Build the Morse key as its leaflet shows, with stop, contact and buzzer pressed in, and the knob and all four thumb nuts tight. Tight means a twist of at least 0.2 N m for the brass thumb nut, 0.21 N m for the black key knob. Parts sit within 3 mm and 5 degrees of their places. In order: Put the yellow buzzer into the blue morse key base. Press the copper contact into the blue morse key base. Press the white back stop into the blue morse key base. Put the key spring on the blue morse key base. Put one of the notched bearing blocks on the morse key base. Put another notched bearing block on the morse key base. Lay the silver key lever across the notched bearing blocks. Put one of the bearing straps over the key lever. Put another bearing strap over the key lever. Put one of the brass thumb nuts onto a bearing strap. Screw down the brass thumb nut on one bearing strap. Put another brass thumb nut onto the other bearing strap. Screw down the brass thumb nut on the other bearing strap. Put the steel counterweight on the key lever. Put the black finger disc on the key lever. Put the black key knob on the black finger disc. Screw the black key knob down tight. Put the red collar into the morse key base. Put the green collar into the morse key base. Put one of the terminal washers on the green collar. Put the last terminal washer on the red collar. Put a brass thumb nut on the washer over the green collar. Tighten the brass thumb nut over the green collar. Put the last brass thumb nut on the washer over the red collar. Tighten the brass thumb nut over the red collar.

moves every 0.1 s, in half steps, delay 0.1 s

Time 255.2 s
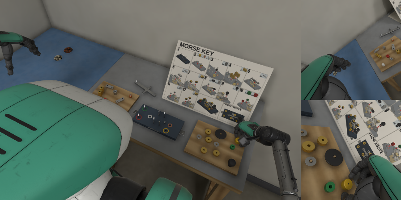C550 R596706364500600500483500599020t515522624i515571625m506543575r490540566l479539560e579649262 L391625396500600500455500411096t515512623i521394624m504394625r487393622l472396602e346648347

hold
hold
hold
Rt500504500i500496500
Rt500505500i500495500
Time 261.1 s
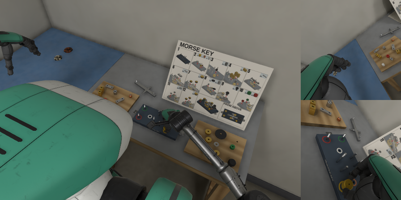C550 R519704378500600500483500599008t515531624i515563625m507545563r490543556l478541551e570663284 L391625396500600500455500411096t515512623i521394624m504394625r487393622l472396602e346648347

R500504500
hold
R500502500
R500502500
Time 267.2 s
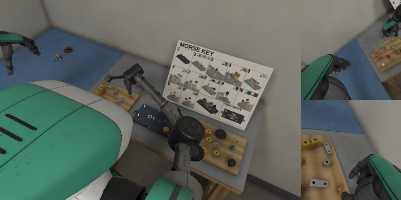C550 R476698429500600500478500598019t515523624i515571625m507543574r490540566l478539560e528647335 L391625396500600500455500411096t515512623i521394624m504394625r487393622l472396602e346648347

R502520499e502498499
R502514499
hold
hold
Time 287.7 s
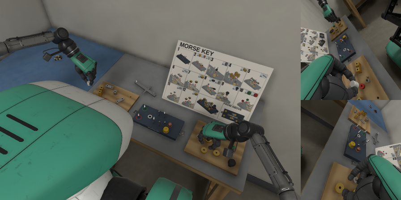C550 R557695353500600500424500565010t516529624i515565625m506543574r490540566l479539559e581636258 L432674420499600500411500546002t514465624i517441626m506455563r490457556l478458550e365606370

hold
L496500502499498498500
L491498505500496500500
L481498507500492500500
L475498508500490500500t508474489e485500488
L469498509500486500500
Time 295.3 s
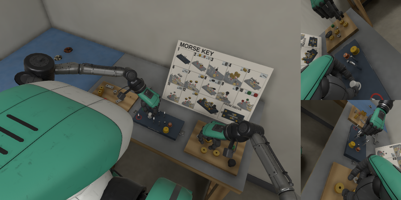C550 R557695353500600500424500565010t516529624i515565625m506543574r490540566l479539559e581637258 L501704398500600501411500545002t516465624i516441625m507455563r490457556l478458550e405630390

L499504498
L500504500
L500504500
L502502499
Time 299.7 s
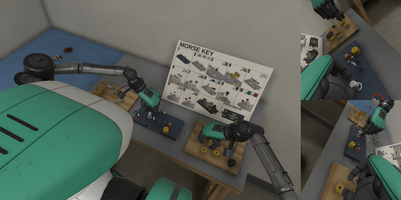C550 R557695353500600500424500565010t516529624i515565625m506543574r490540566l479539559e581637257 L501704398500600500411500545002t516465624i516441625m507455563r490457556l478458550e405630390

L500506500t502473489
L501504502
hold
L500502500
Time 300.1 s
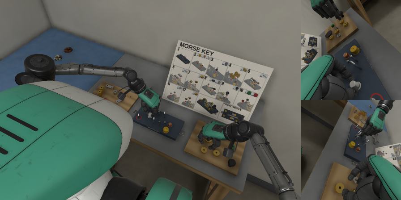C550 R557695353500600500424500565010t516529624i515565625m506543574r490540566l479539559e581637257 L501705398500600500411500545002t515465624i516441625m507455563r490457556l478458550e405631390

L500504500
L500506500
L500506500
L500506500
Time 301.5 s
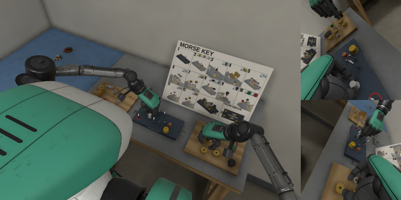C550 R557695353500600500424500565010t516529624i515565625m506543574r490540566l479539559e581637258 L501706398500600500411500546002t515466624i516442625m507455563r490457556l478458550e405632390

L501506502
L501502502t504473488i505526488
L501500502
L500500500
L500498500
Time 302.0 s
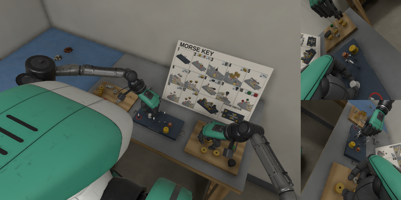C550 R557695353500600500424500565010t516529624i515565625m506543574r490540566l479539559e581637257 L501706398500600500411500546002t516465624i516441625m507455563r490457556l478458550e405632390

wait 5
Lt501486495i502514495
L500500500t500499500i500501500
Lt500501500i500499500
Lt500501500i500499500
L500496500t500501499i500498499
L499490498t500502500i500498500
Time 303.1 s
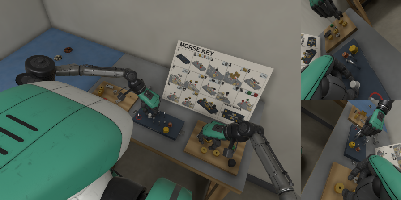C550 R557695353500600500424500565010t516529624i515565625m506543574r490540566l479539559e581637257 L501706398500600500411500546006t516468624i516439626m507455563r490457556l478458550e405632390

L499478498t500505500i499494500m500502503r500501504l500501503e498484501
L500468500i500496500m500501503
L502456499i500497500m500501507r500502507l501502506
L500446500500498500500m500500505r500500504l501501503
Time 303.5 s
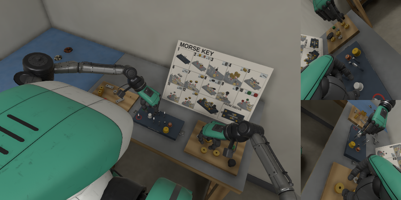C550 R557695353500600500424500565010t516529624i515565625m506543574r490540566l479539559e581637257 L501699398500600500411500546013t515473624i516434625m507456567r490459561l478460554e404628390

L487438505500496500500r500500503
L469438509502494499500i499500500m500500502r500500502l500500502e461466493
L444458513505486497500m500500502
L422480520507476496500m500500502r500500502
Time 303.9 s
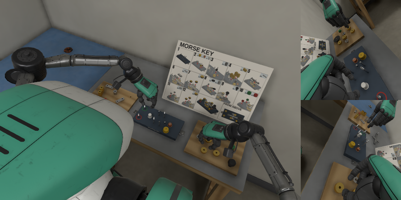C550 R557695353500600500424500565010t516529624i515565625m506543574r490540566l479539559e581637257 L495687400501600503408500540013t515473624i515433626m507457571r490459564l479460557e395622388

L413496523508472498500m500500502r500501501l500500502
L413500523508472498500m500500502r500501501e410488465
L415500523510472497500m499500502r500501501
L415498523511472499500
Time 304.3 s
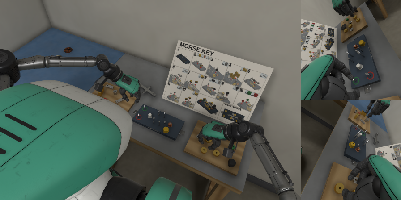C550 R557695353500600500424500565010t516529624i515565625m506543574r490540566l479539559e581636258 L476686406503599510402501519013t515473624i515433626m506457573r490460566l478461559e375620381

L415500523509472500500m500500501
L414500526509472500500
L414502526510470502500
L416502525510472502500
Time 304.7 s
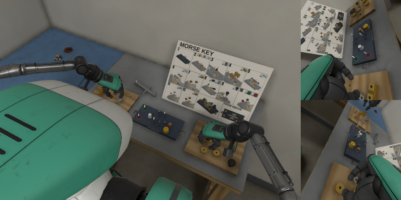C550 R557695353500600500424500565010t516529624i515565625m506543574r490540566l479539559e581636258 L457687411500598517400500497013t515473624i515433626m507457574r490460566l478461559e359624369

L423508522510474502500
L433518519508476503500
L456534511505482502500
L479546507504490503500
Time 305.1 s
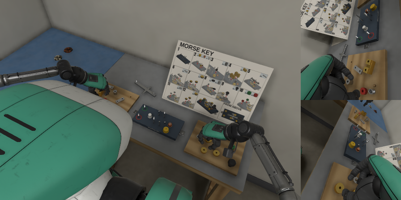C550 R557695353500600500424500565010t516529624i515565625m506543574r490540566l479539559e581636258 L443691415496597523402500480013t515473624i515433626m507457574r490460566l478461559e350628359

L495546503503496501500
L501538502
L501526502
L498514501
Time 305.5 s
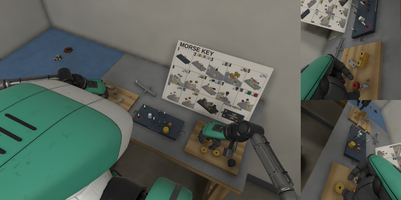C550 R557695353500600500424500565010t516529624i515565625m506543574r490540566l479539559e581636258 L442699416495597524402500478013t515473624i515433626m507457574r490460566l478461559e351629360

L500506500
hold
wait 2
L500500500
L499504498
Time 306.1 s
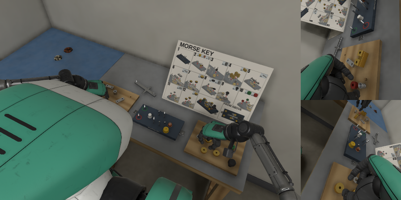C550 R557695353500600500424500565010t516529624i515565625m506543574r490540566l479539559e581636258 L442700416495597524402500478013t515473624i515433626m507457574r490460566l478461559e351629361

L499510498
L500512500
L500510500
L500510500
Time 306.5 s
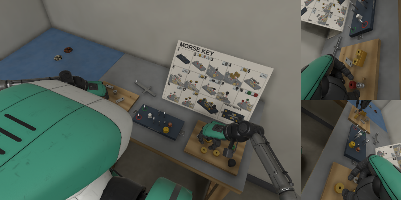C550 R557695353500600500424500565010t516529624i515565625m506543574r490540566l479539559e581636258 L442702416495597524402500478013t515473624i515433626m507457574r490460566l478461559e351629361

L499510498
L499510498
L500510500
L500512500
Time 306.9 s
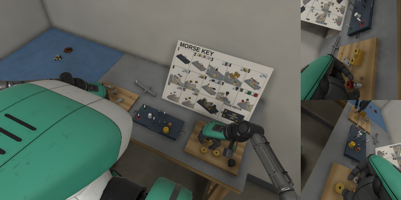C550 R557695353500600500424500565010t516529624i515565625m506543574r490540566l479539559e581636258 L442704415495597524402500478013t515473624i515433626m507457574r490460566l478461559e352629362

L499510498
L499508498
hold
hold
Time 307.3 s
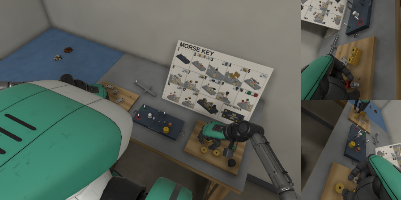C550 R557695353500600500424500565010t516529624i515565625m506543574r490540566l479539559e581636258 L442707415495597524402500478013t515473624i515433626m507457574r490460566l478461559e352630362

Li500501500
Lt500496500i501506500
hold
Lt500496500i501506500
Lt499497500i500506500
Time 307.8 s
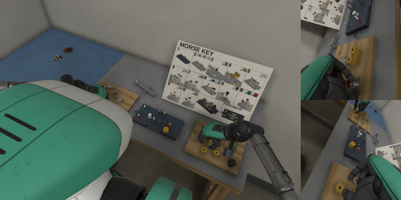C550 R557695353500600500424500565010t516529624i515565625m506543574r490540566l479539559e581636258 L442707415495597524402500478006t516469624i516439626m507457574r490460566l478461559e352630362

Lt499497500i500506500
Lt500496500i501506500
Lt501498499i501504498
Lt501492497i501509496m500500498r500500498l501500499
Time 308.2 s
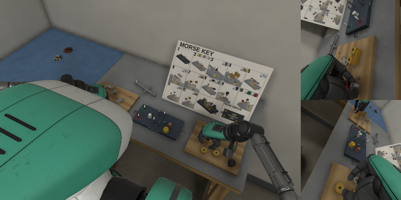C550 R557695353500600500424500565010t516529624i515565625m506543574r490540566l479539559e581636258 L442706415495597524402500478003t515468625i516443626m507457574r490460566l478461559e352630362

Lt502487496i502513495m500500497r500500497l501500497
Lt502485495i502513495m500500497r500500497
Lt502486496m500500497r500500497l500500497
Lm500500497r500500497
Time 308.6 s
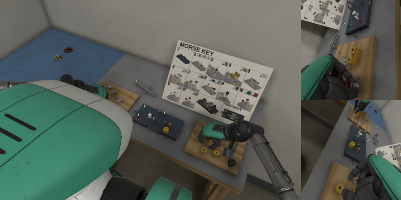C550 R557695353500600500424500565010t516529624i515565625m506543574r490540566l479539559e581636258 L442707415495597524402500478002t515467624i516444625m507457571r490460563l479460556e352630362

Lm500500497r500500497l500500498
Lm500500497r500500497l501499498
hold
L500498500t502486496m500500497r500499497l500499498
L500494500
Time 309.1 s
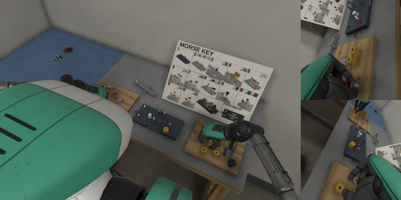C550 R557695353500600500424500565010t516529624i515565625m506543574r490540566l479539559e581636258 L442707415495597524402500478002t515467624i516445625m507456567r490460559l479459553e352630362

L500484500m500500497l500500498
L499474498
L499466498m500499498r499499499l500499499
L499460498
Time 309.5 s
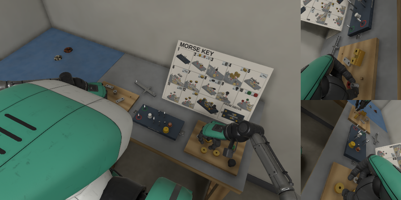C550 R557695353500600500424500565010t516529624i515565625m506543574r490540566l479539559e581636258 L442702415495597524402500478002t515467624i516444625m507456564r490459557l479459551e351629360

L501448497
L503440496r500498499
L520442492498492501500
L545450486498482501500
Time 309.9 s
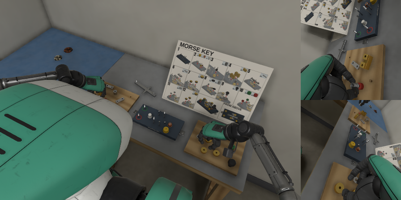C550 R557695353500600500424500565010t516529624i515565625m506543574r490540566l479539559e581636258 L444690414495597523403500476002t515467624i516444625m507455563r490457556l478458551e350628359

L569468478500476500500
L583486473500474500500
L588496470500472500500e569472568
L587498468500472500500
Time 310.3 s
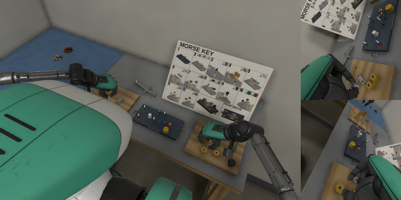C550 R557695353500600500424500565010t516529624i515565625m506543574r490540566l479539559e581636258 L460686409490597521409500458002t515467624i516444625m507455563r490457556l478458551e361624371

L586498471502472499500
L587498468500472500500e603480560
L587500468500472500500
L585500469500472500500
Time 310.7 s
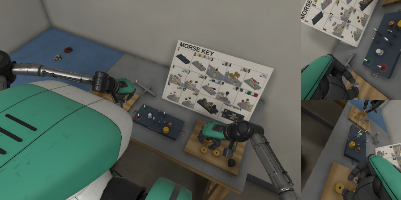C550 R557696353500600500424500565010t516529624i515565625m506543574r490540566l479539559e581637258 L479686402485597519420499440002t515467624i516444625m507455563r490457556l478458551e383620384

L586498471502472499500e619488531
L585500472502472499500
L586500471500472500500
L586500471500472500500e619500499
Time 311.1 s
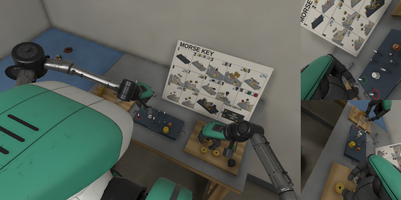C550 R557695353500600500424500565010t516529624i515565625m506543574r490540566l479539559e581637257 L497686396481597516434500424002t515467624i516444625m507455563r490457556l478458551e409619389

L586500471502476499500
L584504470500484500500
L570520475500492500500
L550538483e555520485
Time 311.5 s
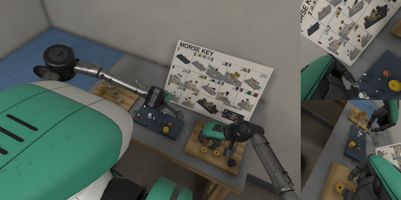C550 R557695353500600500424500565010t516529624i515565625m506543574r490540566l479539559e581637258 L515687390479597513445499416002t515467624i516444625m507455563r490457556l478458551e431621387

L525548492
L508550498
L500544500
L498534501
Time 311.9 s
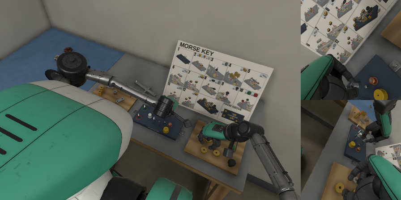C550 R557695353500600500424500565010t516529624i515565625m506543574r490540566l479539559e581636258 L519698389479597513445500416002t515467624i516444625m507455563r490457556l478458551e436626385

L500522500
L502514499
L500506500
hold
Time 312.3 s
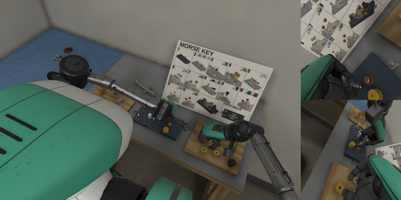C550 R557695353500600500424500565010t516529624i515565625m506543574r490540566l479539559e581636258 L519701389479597513445500416002t515467624i516444625m507455563r490457556l478458551e436628385

hold
L499500498
L499502498
L499504498t503486495i502512496
L499506498
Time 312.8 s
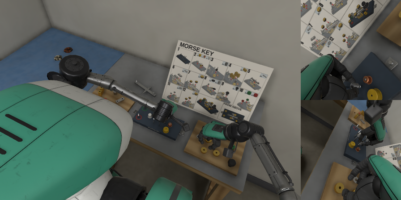C550 R557695353500600500424500565010t516529624i515565625m506543574r490540566l479539559e581636258 L519702389479597513445500416002t515467624i516444625m507455563r490457556l478458551e436628385

L499506498
L498506501
Le501496502
L500504500
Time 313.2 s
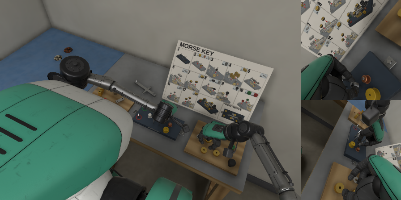C550 R557695353500600500424500565010t516529624i515565625m506543574r490540566l479539559e581637257 L519703389479597513445500416001t516466623i516443626m507455563r490457556l478458551e436629385

hold
L500500500t501488496i503514494
L500504500
L500504500
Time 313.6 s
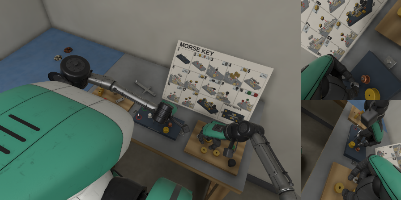C550 R557695353500600500424500565010t516529624i515565625m506543574r490540566l479539559e581637257 L519704389479597513445500416001t516466623i517444626m507455563r490457556l478458551e437629385

L500504500
L500504500
L500504500
L499504498
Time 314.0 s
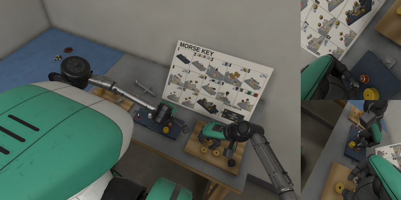C550 R557695353500600500424500565010t516529624i515565625m506543574r490540566l479539559e581637257 L519705389479597513445500416001t516466623i517444625m507455563r490457556l478458551e437630385

L499504498
L500504500
L500504500
L500500500
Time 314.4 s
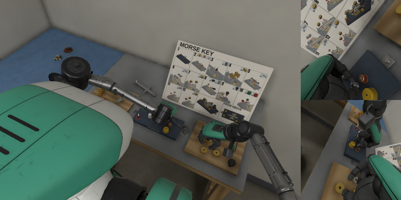C550 R557695353500600500424500565010t516529624i515565625m506543574r490540566l479539559e581637257 L519705389480597514445500416001t516466623i517444625m507455563r490457556l478458551e437630385

hold
hold
hold
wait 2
Lt502490498i501510497
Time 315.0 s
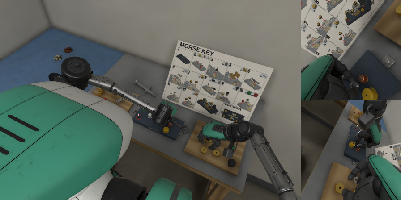C550 R557695353500600500424500565010t516529624i515565625m506543574r490540566l479539559e581637257 L519705389479597514445500416001t516466623i517444625m507455563r490457556l478458551e437630385

Lt501497499i500503499
Lt500501500i500499500
Li500499500
Lt500502500i500499500
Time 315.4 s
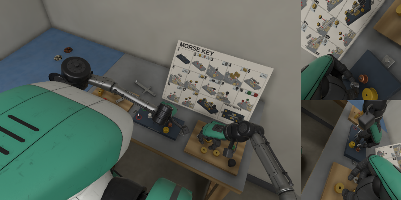C550 R557695353500600500424500565010t516529624i515565625m506543574r490540566l479539559e581637257 L519705389479597514445500416004t516468624i517442626m507455563r490457556l478458551e437630385

Lt500502500i500498500
Lt500503500i500497500
hold
Lt500500499
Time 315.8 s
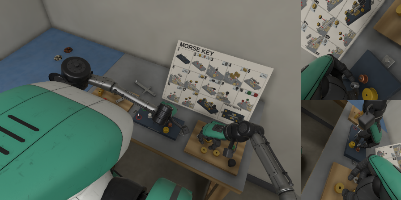C550 R557695353500600500424500565010t516529624i515565625m506543574r490540566l479539559e581637257 L519705389479597514445500416009t515471624i517439626m507455563r490457556l478458551e437630385

Lt500498500
hold
Lt500499500
L498496501
L498484501
L500468500t500501500i499498499m500501503r500501502l500501501
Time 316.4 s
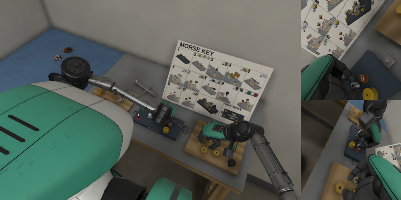C550 R557695353500600500424500565010t516529624i515565625m506543574r490540566l479539559e581637257 L518704389479597513445500416007t516469623i517439626m507455563r490457556l478458551e436629385

L500450500i499497500m500500506r500503503l501503503
L500442500t499502501i498497500m500500506r500501505l500501504
L500448500m500500502r500501503l500501503
L499460498m500502504r500499505
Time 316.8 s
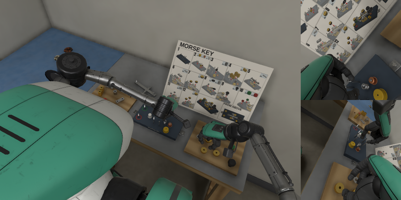C550 R557695353500600500424500565010t516529624i515565625m506543574r490540566l479539559e581637257 L519693389480597513445500416010t515471624i515435625m507456569r490459560l478460555e435625386

L499478498r500501505l500500503e497484499
L500492500m499500505
Lm499500502r500500502l500500503
Lm500499502r500500501
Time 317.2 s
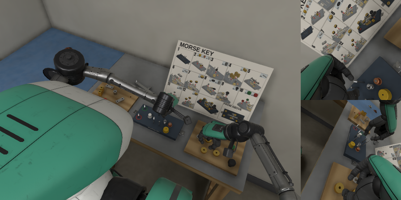C550 R557695353500600500424500565010t516529624i515565625m506543574r490540566l479539559e581637258 L519690389479597513445500416010t515471624i515435626m506457573r490460565l478460558e435623386

Lt500503500i500498500m500499501l501500501
L500498500t500508500i500492500l501500501
L498496501499502498500t500513500i500487500
L495494503499506498500t501514500i500485500
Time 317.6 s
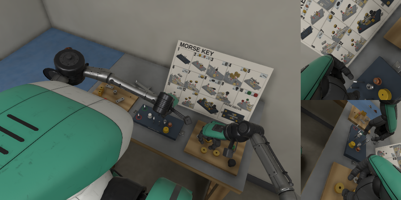C550 R557695353500600500424500565010t516529624i515565625m506543574r490540566l479539559e581637258 L519690389480597513445500417022t515479624i515427626m506456574r490460566l479461559e434622386

L493492504499508498500
L492488506499510498500t500505500
L492486506499512498500i500499500
L488484506499514498500
